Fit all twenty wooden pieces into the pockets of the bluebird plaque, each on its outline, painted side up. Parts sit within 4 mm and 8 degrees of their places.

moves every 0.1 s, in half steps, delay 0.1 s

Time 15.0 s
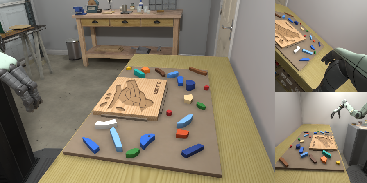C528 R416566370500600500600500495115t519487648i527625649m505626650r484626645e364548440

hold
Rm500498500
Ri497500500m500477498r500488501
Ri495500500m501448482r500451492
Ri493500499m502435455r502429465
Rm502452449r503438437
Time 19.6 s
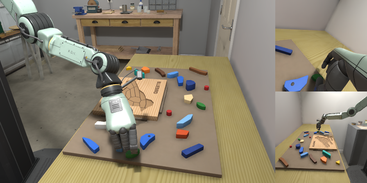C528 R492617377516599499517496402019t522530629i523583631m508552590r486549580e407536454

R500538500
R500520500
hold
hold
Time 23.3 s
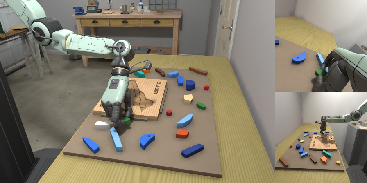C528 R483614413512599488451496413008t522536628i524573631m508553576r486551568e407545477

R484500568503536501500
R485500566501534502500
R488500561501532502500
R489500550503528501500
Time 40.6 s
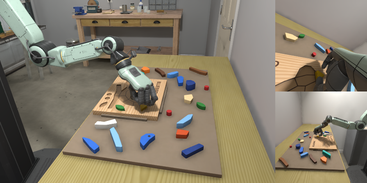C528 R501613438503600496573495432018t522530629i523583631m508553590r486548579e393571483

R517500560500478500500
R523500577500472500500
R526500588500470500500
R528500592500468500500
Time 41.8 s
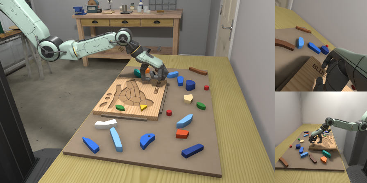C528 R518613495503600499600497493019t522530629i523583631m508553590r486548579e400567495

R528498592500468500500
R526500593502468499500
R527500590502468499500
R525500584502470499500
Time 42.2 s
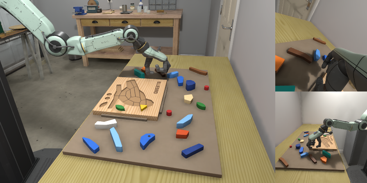C528 R523614516503600500598497518019t522530629i523583631m508553590r486548579e408562501

R523498579502472499500
R518500563502478499500
R514502550502482499500
R509508535502488499500
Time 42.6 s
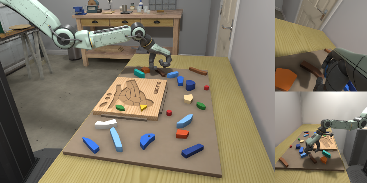C528 R528614532503600501593497537019t522530629i523583631m508553590r486548579e415556505

R507510521502492499500
R503510510
R501508504
R501504502
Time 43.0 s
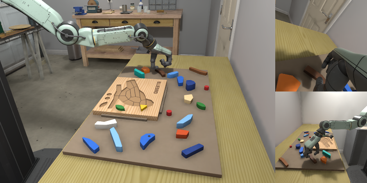C528 R529616536503600501591497542019t522530629i523583631m508553590r486548579e417554506

hold
R500500500
hold
R500502500
R502508499500498500500
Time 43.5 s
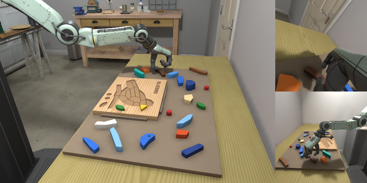C528 R529616537503600502591496542019t522530629i523583631m508553590r486548579e417554506

R502516499
R499522498
R499522498
R500518500
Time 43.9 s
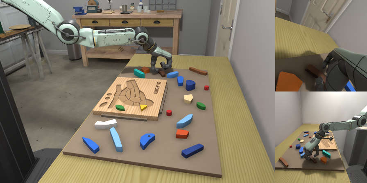C528 R529621536503600502590497543019t522530629i523583631m508553590r486548579e418553506

R500510500
hold
R500502500
hold
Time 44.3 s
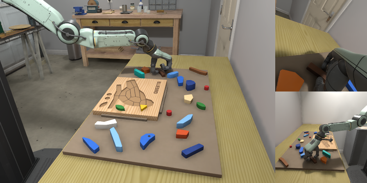C528 R530622536503600502590496542019t522530629i523583631m508553590r486548579e418553506

hold
Rt500502500i500498500
Rt500505500i501495500
hold
Ri501495500
Ri500495500
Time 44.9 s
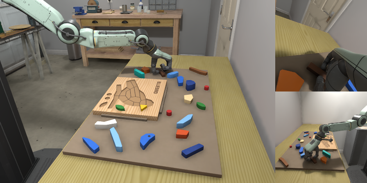C528 R530622536503600502590496542012t523534629i524578631m508553590r486548579e418553506

Rt500501500i500495500
Rt500502500i500495500
Rt500503500i501495500
Rt500501499i500499499m500500499
Rt500502498i500497498m500500497r500500498
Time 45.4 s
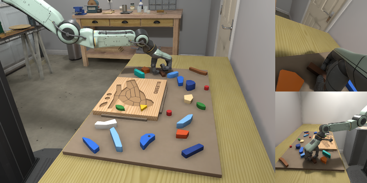C528 R530622536503600502590496542008t522535629i524573631m508553590r486548579e418553506

Rt501505497i501495497m500499496r500500496
Rm500500496
Rt500505498i501494497m500500496r500500496
Ri501494498m500500496r500500497
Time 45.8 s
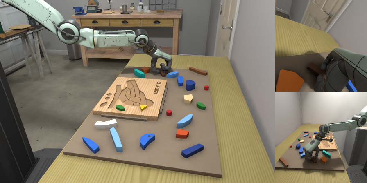C528 R530622536503600502590496542007t523536628i524573630m508553586r486548576e418553506

Rm500500496r500500497
R500498500m500500496r500501497
R500490500
R500482500m500500496r500501497
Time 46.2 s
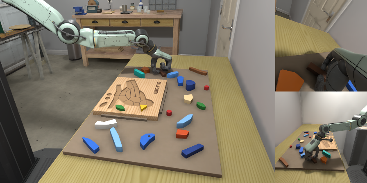C528 R530622536503600502590496542007t522536628i524573631m508553580r486549572e418553506

R497468497
R491458492500502500500m500501497r500501497
R481464479500504500500
R466478467500506500500
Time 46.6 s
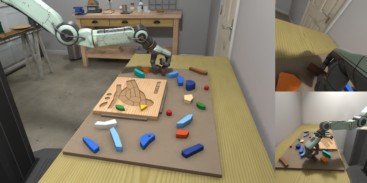C528 R528614535504600502591496541007t522537628i524573631m508553577r486550569e415557505

R454490454500508500500t501505498m500501499r500502499
R444498443500510500500
R434502433500512500500
R429502428499512503500
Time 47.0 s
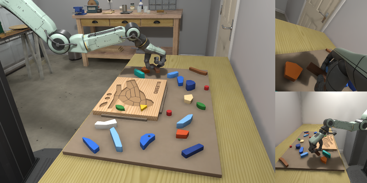C528 R517612524505600501594495535008t523536628i524573631m508554576r486552567e401567500

R428502427499512503500
R429502428501512502500
R429502428501512502500
R428502427501512502500
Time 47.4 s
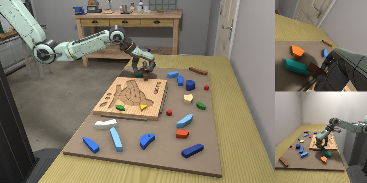C528 R502612508505600501596495526008t523536628i524573631m508555576r486552567e385575495

R428502427498512501500
R429502428498514501500
R434502433501512502500
R440502437501510502500
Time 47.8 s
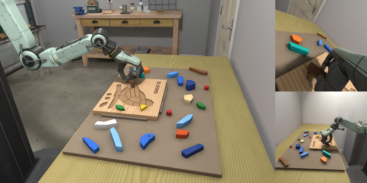C528 R486612492505600501599495516008t523536628i524573631m508555576r486552567e370580493

R449504447499510503500
R460506460499508503500
R472508473
R484510482498502501500
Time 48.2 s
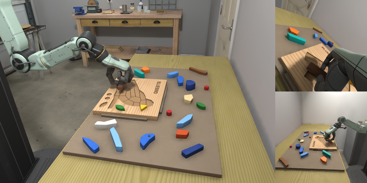C528 R476613482505600501599495510008t523536628i524573631m508555576r486552567e363581492

R491512490
R496510495
R499506498
R500502500500502500500
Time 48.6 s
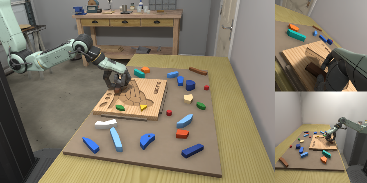C528 R474615480504600500599496510008t523536628i524573631m508555576r486552567e361582492

R500500500
hold
hold
R500502500500502500500
R499504498
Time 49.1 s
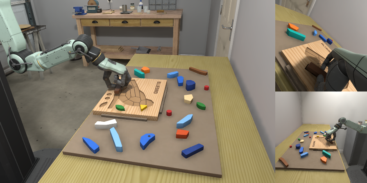C528 R474615479505600500600496508008t523536628i524573631m508555576r486552567e361582493

R499506498500502500500
R500508500
R500508500
R500506500
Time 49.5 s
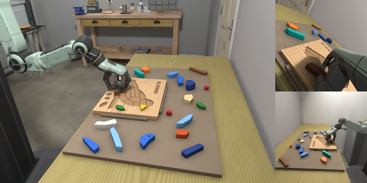C528 R474617479504600500600496507008t523536628i524573631m508555576r486552567e360582493

R499504504
R498502507
hold
hold
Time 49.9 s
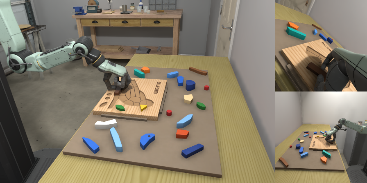C528 R474618480505600500600495507008t523537628i524573631m508555576r486552567e360582493

Rt501505499i501493497
hold
Rt501503499i501495498
R498502501t500501499i500498499
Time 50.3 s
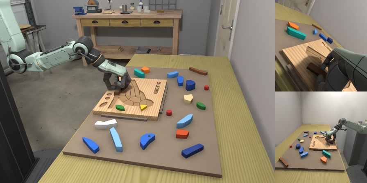C528 R474618480505600500600495507008t523536629i524573631m508555576r486552567e360582493

R498504501t500500499i500501500
Rt500499500
Ri500501500
Rt500498500i500501500
Rt500496501i500503500
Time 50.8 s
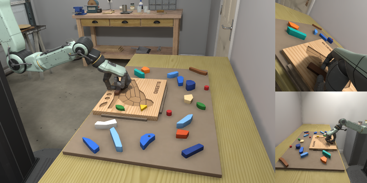C528 R473618480505600500600495507010t523535629i524575631m508555576r486552567e360582493

Rt500498500i500501500
R500496500t500494501i499505500m500500501r500500501
R500492500t500491502i499507500m500499506r500498505
R502482499t500494500i499506500m500499507r500499506
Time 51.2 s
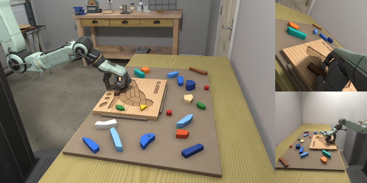C528 R473618480504600500600496507016t523531629i523578631m508554576r486552568e360582493

R501472497t500500499m500500507r500499506
R497478484500498500500m500500507r500499506
R494492468500494500500t500503500m500499506r500498505
R492498448500488500500m500499505r500498505
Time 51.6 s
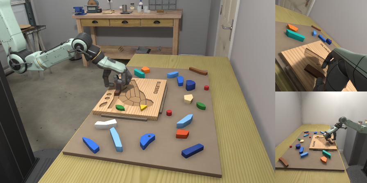C528 R473613478505600500600495508020t523529628i523583631m508553586r486550576e361582492

R489500428500484500500
R488502416500484500500
R486500410500482500500
R483500409501480502500
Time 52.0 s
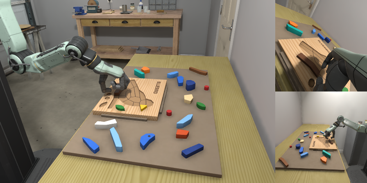C528 R471614462505600501598495520019t523530629i523583631m508553589r486548580e366580486

R484500406499480503500
R484500406498480501500
R484500406498482501500
R485500408501482502500
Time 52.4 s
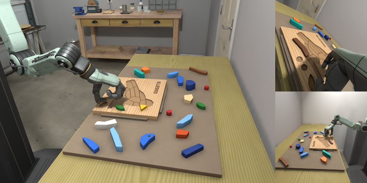C528 R467614441505600501593495536019t523530629i523583631m508553589r486548580e373577475

R485498408501480502500
R484498406498480501500
R483500407498482501500
R483500409498482501500
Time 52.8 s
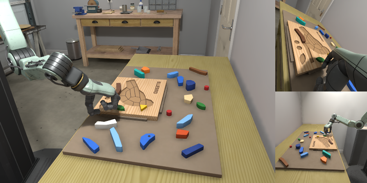C528 R464614420504600502587495549019t523530629i523583631m508553589r486548580e380570459

R485498408498480501500
R486498412501482502500
R488500418501484502500
R489502432498486501500
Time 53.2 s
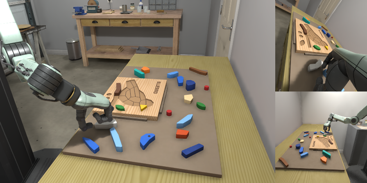C528 R460614400503600503579495561019t523530629i523583631m508553589r486548580e387557442

R489502447498488501500
R493506465498492501500
R497508478498496501500
R498512488498498501500
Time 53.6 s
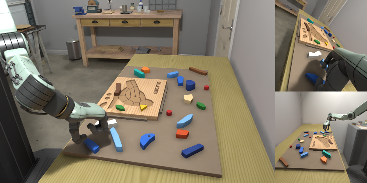C528 R458615389503600503574496568019t523530629i523583631m508553589r486548580e390548433

R499510492
R499508498
hold
R500500500
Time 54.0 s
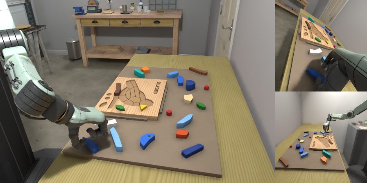C528 R458617388503600503573496568019t523530629i523583631m508553589r486548580e390547432

hold
hold
R500506500
R500514500
R500518500
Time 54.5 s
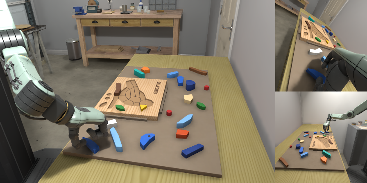C528 R458618388503600502573496568019t523530629i523583631m508553589r486548580e390546431

R500520500
R500518500
R500512500
hold
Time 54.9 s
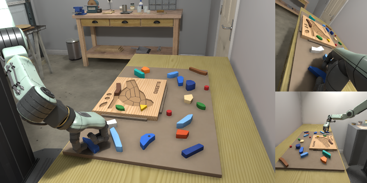C528 R458622387503600502573496568019t523530629i523583631m508553589r486548580e391545430

hold
Ri500499500
Rt500504500i501495500
hold
Rt500504500i501495500
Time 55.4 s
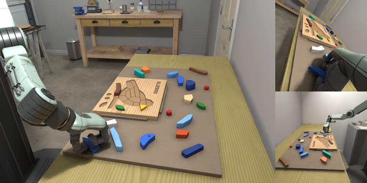C528 R458622387503600502573496568016t523531629i523580631m508553589r486548580e391545430

Ri500495500
Rt499502500i500495500
Rt499502500i500495500
Rt500503500i501495500
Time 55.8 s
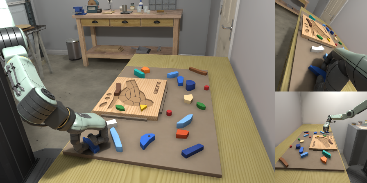C528 R458622387503600502573496568009t522535629i524574631m508553589r486548580e391545430

Rt500499499i500499499
Rt501501498i501498498m500500499r500500499
Rt501504497i501496497m500500496r500500496
Rt501506498i501495498
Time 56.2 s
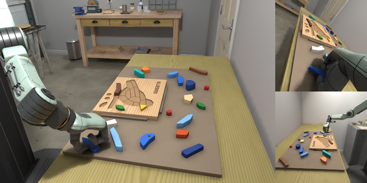C528 R458622387503600502573496568009t522535628i524573630m508553589r486548579e391545430

Rm500500496r500500496
Ri501494498m500500496r500500497
Rt500505498m500500496r500500497
Rm500500496r500501497
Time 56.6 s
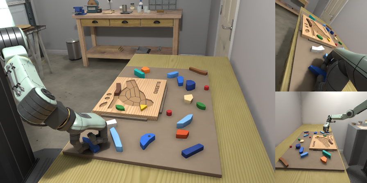C528 R458622387503600502573496568007t523536628i524573631m508553583r487549574e391545430

Rm500500496r500501497
hold
R500494500i501493497m500500497r500501497
R499484503
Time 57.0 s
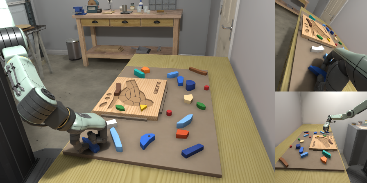C528 R458622387503600502573496568007t523537628i524573631m508553579r486550571e391545431

R501470504m500501497r500501497
R504460507500502500500
R512462519500506500500
R520472536500508500500
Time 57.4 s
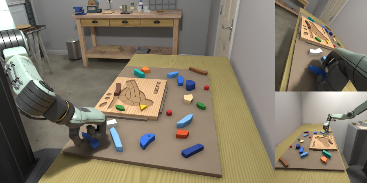C528 R459615389503600502574496567007t523536628i524573631m508554576r486551568e390550434

R530484553502510499500
R537496568502514499500
R542502577500518500500
R545500582500520500500
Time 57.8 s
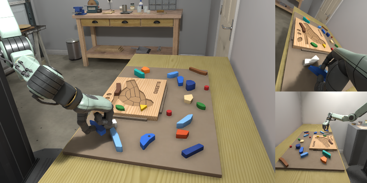C528 R466612401503600502580496560008t523536628i524573631m508554575r486551567e388559446

R549500585502520499500
R549500585502518499500
R549500585499518498500
R548500583499520498500
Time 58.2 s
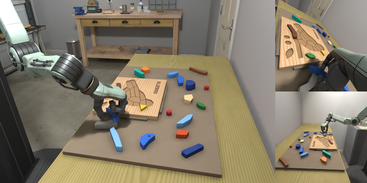C528 R477612420503600502588496547008t523536628i524573631m508554575r486551567e388567460

R547500586501520497500
R546500584501518497500
R548502583500518500500
R548500583500520500500
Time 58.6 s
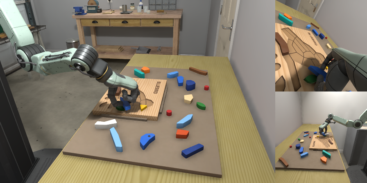C528 R487612439504600501594496533008t523536628i524573631m508554575r486551567e387571471

R545500580499518498500
R541500575499516498500
R535502562501514497500
R529502550501512497500
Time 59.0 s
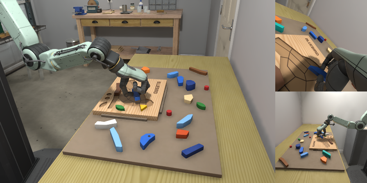C528 R497612456504600500598496520008t523536628i524573631m508554575r486551567e388572479

R519506534500508500500
R512510524500504500500
R506512513
R502512506499502498500
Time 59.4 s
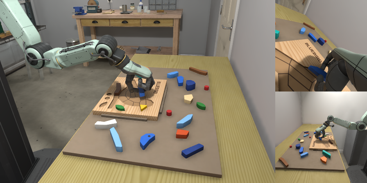C528 R501614463504600500599496514008t523536628i524573631m508554575r486551567e389572482

R501508502
hold
R500500500
hold
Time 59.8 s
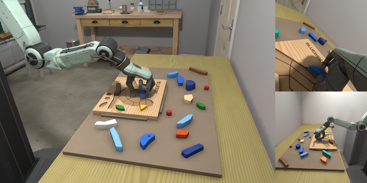C528 R501615464505600500599495514008t523536628i524573631m508554575r486551567e388573482

hold
R499502498
R501506497502502499500
R501506497
R500506500
R500506500
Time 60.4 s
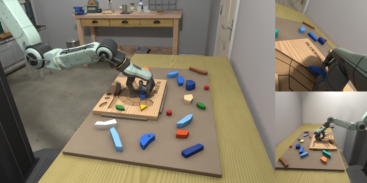C528 R501616463505600501599495513008t523536628i524573631m508554575r486551567e388573482

R501508502
hold
R503504501
hold
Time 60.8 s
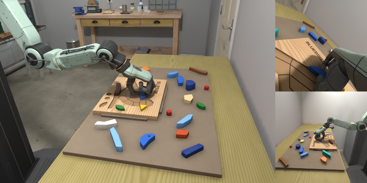C528 R501618464505600501599495513008t523536628i524573631m508554575r486551567e388573482

hold
hold
Rt500503499i500496498r500501500
Rt500501500i500499500r500501500
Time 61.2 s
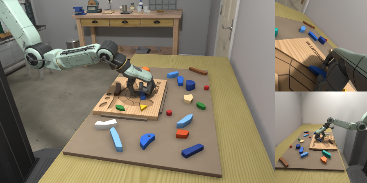C528 R502618464505600501599495513008t523536629i524573631m508554575r486551567e388573482

R500502500t500499500i500501500r500499500
Rr500499500
R500500500t500498500i500501500
Ri500501500
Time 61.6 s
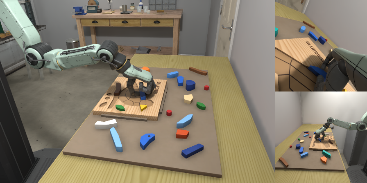C528 R502618464505600501599495513010t523535629i524574631m508554575r486550567e388573482

Rt500495501i499504499
R500496500t500496500i499505500
R500490500t500498500i499506500m500499504r500499503
R500480500t500501499i500503500m500499507r500499506
R497474499m500500507r500497508
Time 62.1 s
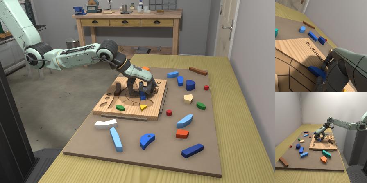C528 R502617464505600501599495513016t523531629i523580631m508553577r487550569e389573482

R494478494498494501500m500500507r500499507
R489490485497488499500m500500507r500500506
R482498476496480499500
R474500466494474500500m499500504r500500503
